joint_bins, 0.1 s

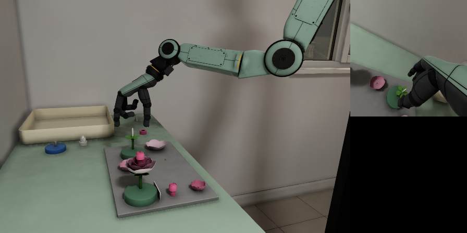R joints 20 13 84 21 -64 -27, 648 -117 139, 2 8 -100, 100 8 2, 53, tips 19 11 151, 23 106 152, 6 59 120, -14 49 80. Torso joints 811. Camera 510 713 387, -1 -96 -26, -100 0 2

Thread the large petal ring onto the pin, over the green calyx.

128 128 128 128 128 128 251 128 126 127 129 129 128 129 134 129 128 128 128 128
